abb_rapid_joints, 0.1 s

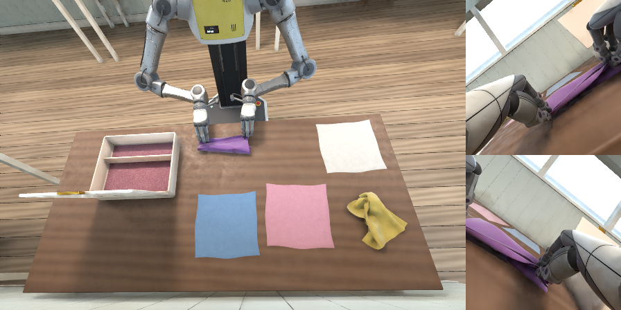R joints 20 36 -64 113 -44 -67 87, 575 -105 35, 64 3 -76, 76 4 65, 0, tips 17 41 135, 24 55 136, 7 54 135, -11 51 132. L joints 15 32 -62 113 -47 -66 83, 554 88 28, 64 -4 -77, -77 4 -64, 0, tips 17 -42 135, 25 -54 136, 5 -52 136, -11 -52 132. Torso joints 709. Base. Camera 1143 103 999, -44 -7 -89, 1 100 -9
T_ROB_R: MoveAbsJ [19.9,35.7,-63.9,112.9,-44.4,-67.1,87.1], vmax, fine, tool0;
T_ROB_R: g_MoveTo 0.0;
T_ROB_R: Set_thumb [17.0,41.4,134.7];
T_ROB_R: Set_index [23.7,55.0,135.9];
T_ROB_R: Set_middle [7.2,53.6,134.7];
T_ROB_R: Set_ring [-11.3,51.0,131.5];
T_ROB_L: MoveAbsJ [15.3,31.7,-61.9,113.4,-47.4,-66.0,83.3], vmax, fine, tool0;
T_ROB_L: g_MoveTo 0.0;
T_ROB_L: Set_thumb [17.0,-42.0,135.3];
T_ROB_L: Set_index [25.2,-53.8,135.5];
T_ROB_L: Set_middle [5.4,-52.3,136.2];
T_ROB_L: Set_ring [-11.3,-51.6,131.8];
Set_torso [709.3];
Set_base [0.0,0.0,0.0];

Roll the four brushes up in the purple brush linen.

T_ROB_R: MoveAbsJ [19.7,35.8,-64.0,113.0,-44.6,-67.1,87.2], vmax, fine, tool0;
T_ROB_R: Set_thumb [19.5,66.1,125.3];
T_ROB_R: Set_index [21.3,40.3,130.0];
T_ROB_R: Set_middle [6.4,47.8,131.7];
T_ROB_L: MoveAbsJ [15.0,31.7,-62.0,113.6,-47.9,-66.1,83.2], vmax, fine, tool0;
T_ROB_L: Set_thumb [20.0,-68.2,124.5];
T_ROB_L: Set_index [21.6,-40.7,130.3];
T_ROB_L: Set_middle [5.8,-45.4,132.3];
T_ROB_L: Set_ring [-11.3,-52.4,131.7];
